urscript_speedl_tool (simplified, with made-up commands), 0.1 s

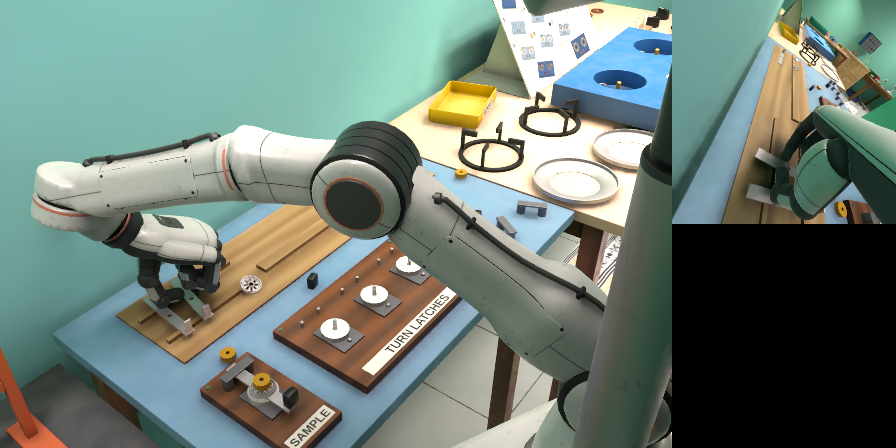R -265 723 843, 0 100 0, 83 0 55, 2, tips 24 48 155, 26 81 157, 9 62 91, -14 59 82, -31 59 74. Base. Camera 736, -2 57 82, 100 4 0

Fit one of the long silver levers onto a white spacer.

speedl(in_tool([-0.035, 0.022, -0.109, -0.01, -0.02, -0.09]), a=5)
rq_move(255)
set_thumb([0.000, 0.000, 0.000])
set_index([0.000, 0.000, 0.000])
set_middle([0.000, 0.013, -0.007])
set_ring([-0.009, 0.017, -0.006])
set_little([-0.003, 0.008, -0.011])
set_base([0.000, 0.000, 0.00])
